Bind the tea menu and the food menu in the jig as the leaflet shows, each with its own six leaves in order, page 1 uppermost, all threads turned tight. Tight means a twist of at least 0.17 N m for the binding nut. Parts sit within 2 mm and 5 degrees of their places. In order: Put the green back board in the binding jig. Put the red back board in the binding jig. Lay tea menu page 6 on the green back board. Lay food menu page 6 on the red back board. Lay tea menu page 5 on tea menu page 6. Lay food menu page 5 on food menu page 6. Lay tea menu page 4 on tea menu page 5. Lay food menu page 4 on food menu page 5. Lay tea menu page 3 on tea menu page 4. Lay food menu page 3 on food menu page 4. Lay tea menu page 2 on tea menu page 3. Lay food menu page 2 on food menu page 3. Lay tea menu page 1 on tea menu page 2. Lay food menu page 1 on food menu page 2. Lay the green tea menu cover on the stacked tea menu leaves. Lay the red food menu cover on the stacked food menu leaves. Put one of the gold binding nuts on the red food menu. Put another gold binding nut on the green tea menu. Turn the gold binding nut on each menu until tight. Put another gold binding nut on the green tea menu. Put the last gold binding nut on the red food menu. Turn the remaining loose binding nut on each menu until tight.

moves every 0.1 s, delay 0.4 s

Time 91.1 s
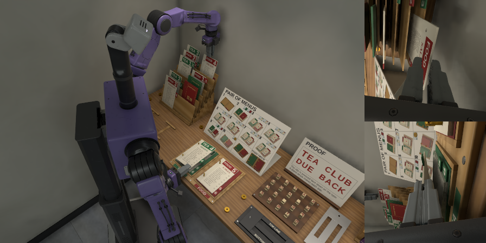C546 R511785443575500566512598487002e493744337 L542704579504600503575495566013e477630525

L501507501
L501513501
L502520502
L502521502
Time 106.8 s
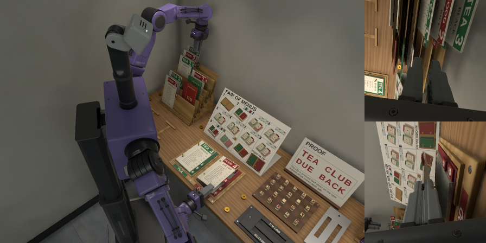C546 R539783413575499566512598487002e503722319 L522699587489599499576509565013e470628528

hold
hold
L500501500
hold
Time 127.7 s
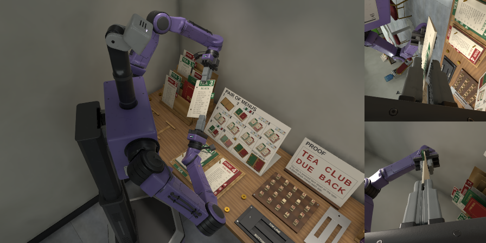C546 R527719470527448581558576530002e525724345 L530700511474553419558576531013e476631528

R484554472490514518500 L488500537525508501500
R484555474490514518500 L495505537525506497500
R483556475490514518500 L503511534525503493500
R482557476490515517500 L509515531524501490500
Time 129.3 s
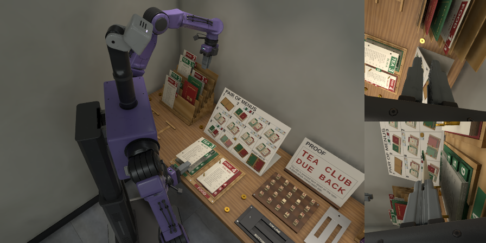C546 R511778443575500566511599487002e495742335 L533704548484598485566522572013e474623514

R500505501 L451533528502503505500e490498508
R499506501 L446535531501504504500e489499511
R499507501 L445535532501504503500e487500515
R500509500 L446535533501504502500
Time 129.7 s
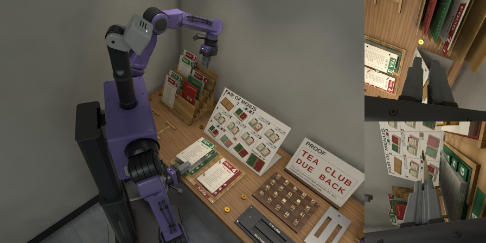C546 R511779443575500567511599487002e495742335 L531706549484598486566522572013e474623514

R500511500 L447534533501504500500
R500512500 L447533533500504498500
R500510500 L447532534499503496500
L449533534499503494500e479507525
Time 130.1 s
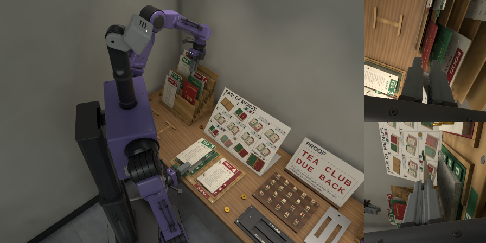C546 R511781443575500566512598487002e495742336 L514717559479597488568523570013e470622518

L456538528499503494500e488511523
L464542520e495513521
L477533511500501498500e499511516
hold
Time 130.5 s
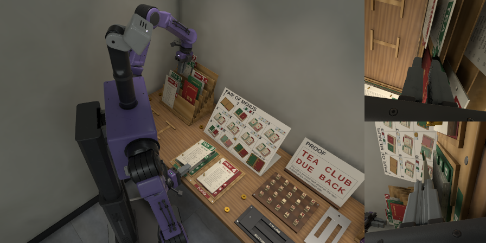C546 R511784443575500566512598487002e494743337 L497728570481597488571522567013e464624526

hold
R499499500500500500500
hold
hold
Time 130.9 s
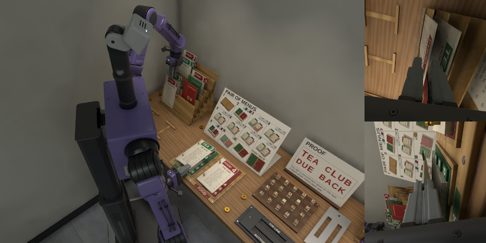C546 R511785443575500566512598487002e494744337 L486740577485598487573520565013e461627533

R500500500
L500504500
L499510499
L499517498
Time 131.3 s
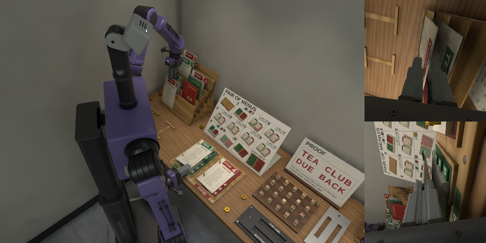C546 R511784443575500566512598487002e494743337 L486740577485598487573519565013e461628534

L498520498
L499518498
hold
hold
L500501500
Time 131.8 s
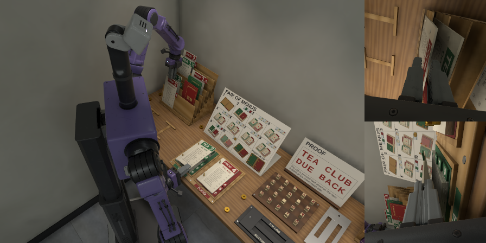C546 R511784443575500566512598487002e494743337 L486743577485598487573519565013e461629535

R500500500500500500511 L500500500500500500487
R500500500
hold
hold
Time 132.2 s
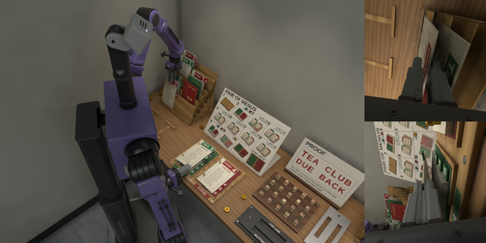C546 R511784443575500566512598487002e494743337 L485748576485598487573519565013e463631537

hold
hold
R498499493 L500488500501500498500
R495498480 L499466499502500497500
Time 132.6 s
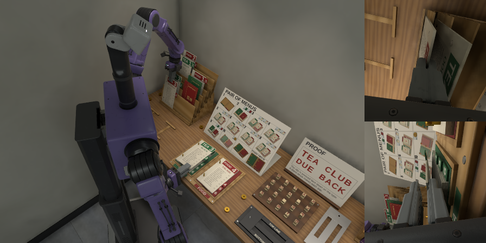C546 R511784443575500566512598487013e494743337 L485748576485598487573520565002e463631537

R490497471 L505450490499501499500e494474469
R486498469 L516447474493503502500e504478468
R488486478501499499503 L527454457486504506500
R495467492502498497500 L535461447481505509500
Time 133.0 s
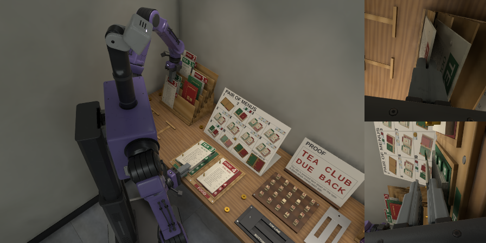C546 R511784443575500566512598487013e494743337 L485747576484598486573521565002e463631537

R505448510504496494506 L538466444478504511500
R513440525507493488500 L539467443478503511500
R518439534509490484500 L539467442478501510500
R520440538511487481500 L540467440478499509500
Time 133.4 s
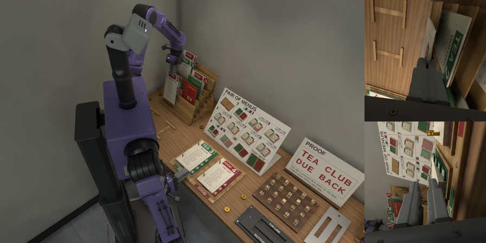C546 R507783434575500567512598487016e493740331 L489732570484597482574524562002e462624528

R521439538511486481500 L541468439477496507500
R521439536510485481500 L541470439477494506500e515509502
R521439534510485481500 L542470440477492505500
R520439532510484481500 L542471440478491505500
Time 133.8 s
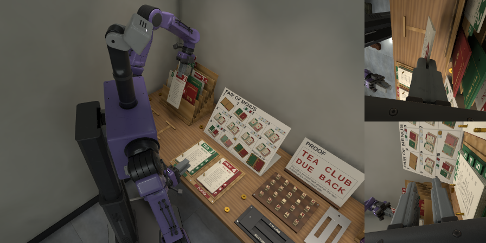C546 R510766440569489571522597493022e498736329 L501721552472588462572546552002e467624525

R519439530510484482500 L543470439478490504500
R519439528509483482500 L544470439478490503500
R516450523507486485500 L537475449481491502500e508510507
R510468514 L524483468487494501500e506507504
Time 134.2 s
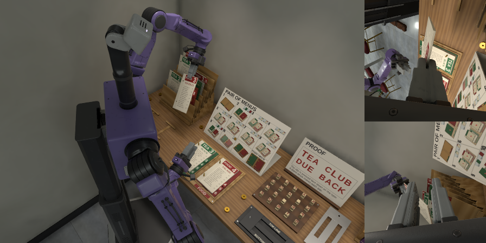C546 R517746451553467578542590509022e509733334 L514711533468574441566562542002e472627525

hold
R500495501
hold
hold
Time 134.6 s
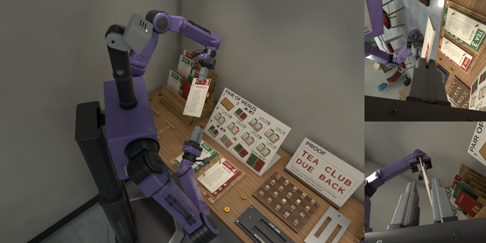C546 R523727461530450581556578527022e520726338 L527702514472557423559573533002e475630527

R503495508 L500500499
R506491516501500500500
R507486523
R507486524
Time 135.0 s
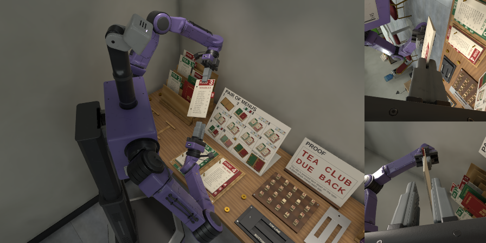C546 R524723462526448582558576530022e522724339 L530700510474552419558576530002e476631527

R505488518
hold
hold
R500499500500500500478
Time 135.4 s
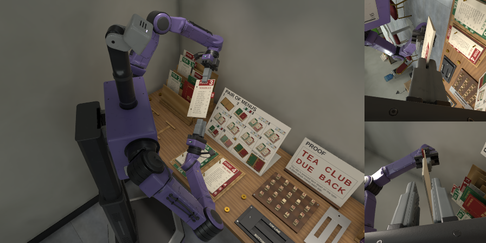C546 R526721466525447581558576531022e523725342 L530700510474552419558576530002e476631527

hold
R500500500
hold
hold
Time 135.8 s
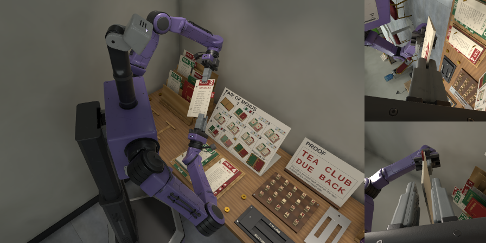C546 R527718471525447581558575531022e525725346 L530700510474552419558576530002e476631527

hold
L500500500500500500511
hold
hold
hold
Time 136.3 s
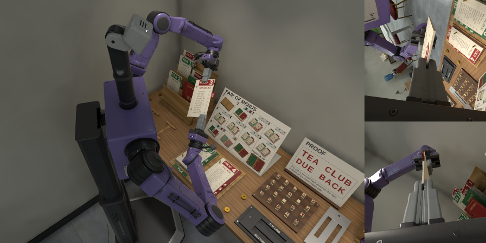C546 R527718471525447581558575531002e525725346 L530700510474552419558576531002e476631527

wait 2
R500502497 L499498502
R499513483498501503500 L498491515503502501500
R500525467495502506500 L496483530507505502500
R502536454492503511500 L489480539513508504500
R506541448491504514500 L482481540517510505500
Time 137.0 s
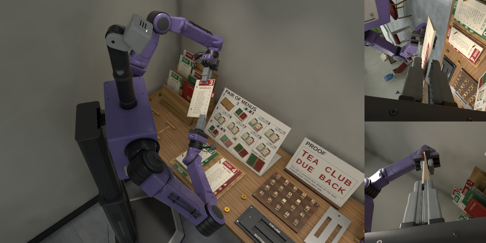C546 R527718471525447581558576531002e525725346 L530700510474552419558576531013e476631527

R509544446490506516500 L478485539521512504500e497489488
R511546446489508516500 L480489539523512503500
R512547447489509516500 L487496538524510499500
R513547448490511515500 L494503537525506496500
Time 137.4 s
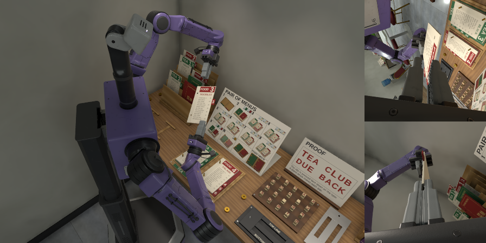C546 R527725463530453583554580526002e522724338 L529696517470557423558575533013e475631529

R514548448490513514500 L503511534525503493500
R514548448491515513500 L510516531524499490500
R514549447492517513500 L516520527523497488500
R514549448493518513500 L519522525523495487500
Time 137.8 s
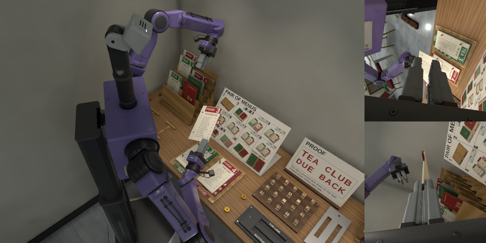C546 R530739445543469585540591513002e514718324 L523692530460572443560567543013e474628525

R513548450493518512500 L521523524523493487500
R511548456494516511500 L522522523521492487500
R508548469496511508500 L516516517515494490500
R504545483
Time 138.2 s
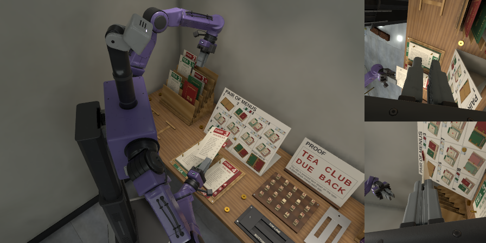C546 R535755429559485579527596498002e507715316 L525697540468587463566548557013e473625520

R502532494
R500518499
hold
L500500500
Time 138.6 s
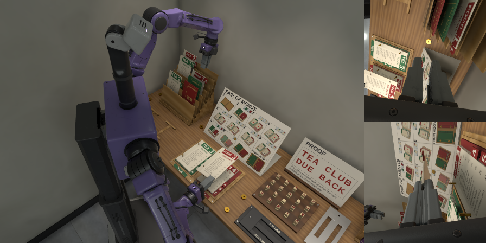C546 R538770414573499568513598488002e503715314 L532703547482597482566525571013e474623516

hold
hold
R500501500500501499500 L485508512500501503500
R500502500 L469515525499503506500e498503510
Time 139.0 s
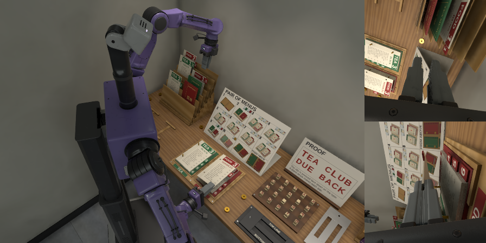C546 R539778412574500567511599487002e503719317 L533704548485598485566522572013e474623515

R500504500 L456522536499504507500
R500505501 L451524541498504507500
R500507501 L451525541499504505500
R500509501 L452526540499504503500
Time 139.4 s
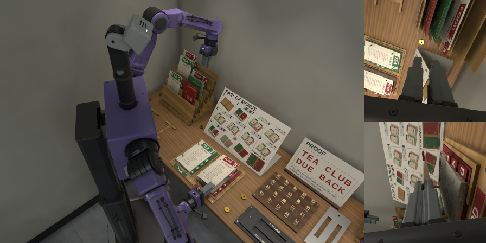C546 R539779412575500566511598487002e503719317 L531705549483597485566522572013e474623515

R500511500 L454527539500504499500
R499512500 L454528538501503497500
R499509500 L455529538502503494500
L456531537502502492500
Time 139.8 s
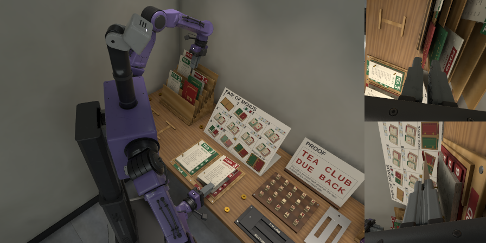C546 R539781413575500566512598487002e503720318 L516713562476596484567528568013e471624521

L462536530502502492500
L470540521502502493500
L481532511
hold
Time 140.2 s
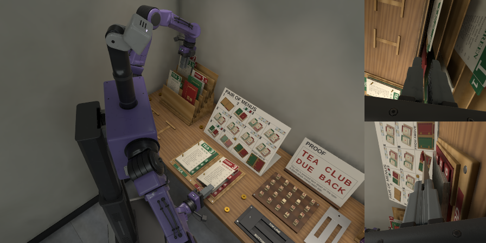C546 R538784413575500566512598487002e503722319 L501722575479597485571525566013e465626529

hold
hold
L500500500
hold
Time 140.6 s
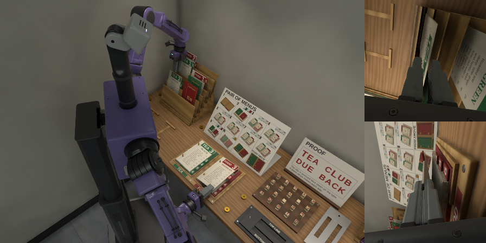C546 R538784413575500566512598487002e503723319 L492734582486598487574519565013e458629536

L499504500
L499511500
L498517499
L497521498
